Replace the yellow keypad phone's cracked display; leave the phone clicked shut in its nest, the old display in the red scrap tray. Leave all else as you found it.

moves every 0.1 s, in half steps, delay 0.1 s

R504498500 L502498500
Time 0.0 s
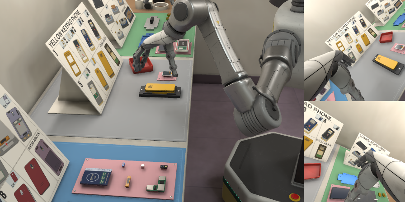C533 R503630646500600500410500544103t509490633i525612635m507613635r489613631e582597700 L500644517500600500590500455104t509510633i525388635m507387635r489387631e569657468

B499503503
B495512511
R502498498 L504498498 B489524521
B484536530
B479545538
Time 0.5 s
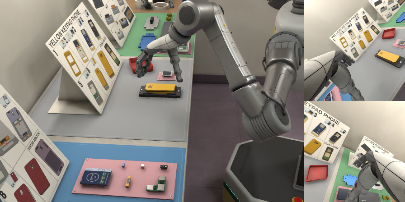C533 R501630627500600500408500539103t509490633i525612635m507613635r489613631e576597685 L505643498500600500592500461104t509510633i525388635m507387635r489387631e577657453

B476551544
B474554548
B473555550
B474554548
B477550544
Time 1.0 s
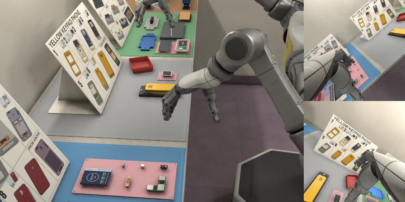C533 R500630567500600500402500522103t509490633i525612635m507613635r489613631e563597639 L527644441500600500597500478104t509510633i525388635m507387635r489387631e605657411

B480543538
B484533530
B490522520
B496511510
hold
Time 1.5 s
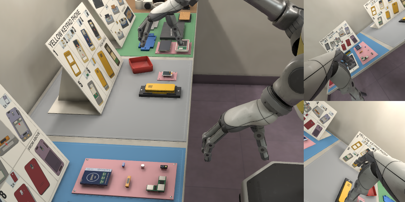C533 R504630535500600501401500513103t509490633i525612635m507613635r489613631e560597613 L543644413500600501599500487104t509510633i525388635m507387635r489387631e624657390

hold
hold
hold
hold
hold
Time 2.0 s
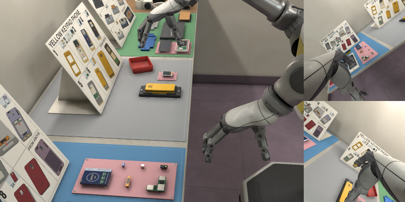C533 R503630535500600500401500513103t509490633i525612635m507613635r489613631e560597613 L543644413500600500599500487104t509510633i525388635m507387635r489387631e624657390

hold
hold
Ri498500500m499486499r500495501
Ri495500500m498458489r499471498
Ri493500500m500441463r499437474
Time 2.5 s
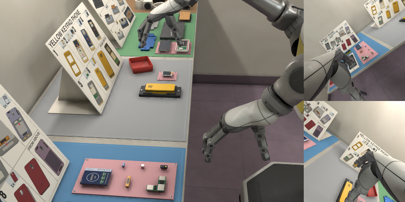C533 R503630536500600500401500513096t509490633i522612635m505593633r488602632e560597613 L543644413500600500599500487104t509510633i525388635m507387635r489387631e624657390

Ri494500499m501454449r500440447
Rm502480460r505468450
Rm501496482r502493472
Rr500499492
Rr500500494
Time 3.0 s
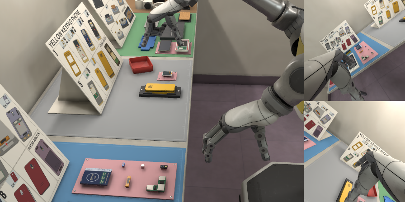C533 R503630536500600500401500513071t509490633i517608636m507547581r490543576e560597613 L543644413500600500599500487104t509510633i525388635m507387635r489387631e624657390

R504498500
R506504496496498498500
R512512486488496494500
R522522474478494490500e492518514
R533530461466492483500e492522522
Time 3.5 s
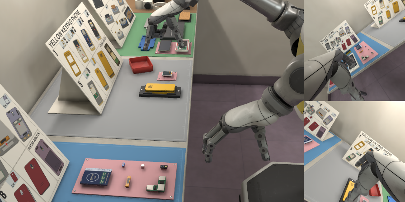C533 R506633532505600492401505510071t509490633i517608636m507547581r489543572e559599615 L543644413500600500599500487104t509510633i525388635m507387635r489387631e624657390

R547532451456492477500e488532530
R561528443446492469500e483544538
R575518439435496459500e483554546
R587502439427500449500e485562552
R593480447421506437500e487568558
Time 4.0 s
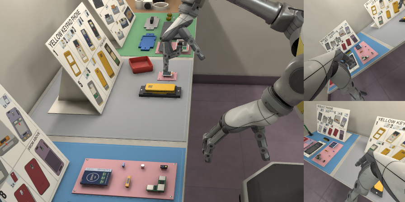C533 R524639514535576445408538494071t509490633i517607636m507547581r489543572e555610625 L543644413500600500599500487104t509510633i525388635m507387635r489387631e624657390

R589454459417514425500e489576562
R574430477415520411500e495584568
R548412501416528399500e501588568
R514398522418534389500e505588564
R479396542422538383500e509580556
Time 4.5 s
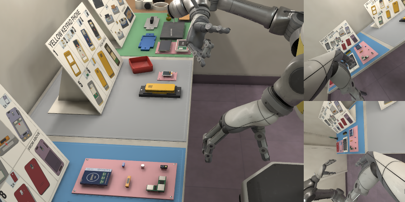C533 R540615508540479411458582462071t509490633i517607636m507547581r489543572e555629643 L543644413500600500599500487104t509510633i525388635m507387635r489387631e624657390

R447408555430540379500e513566550
R425432569436542375500e515558544
R411466579440542373500
R407506587446540373500
R413548589452540377500e517550532
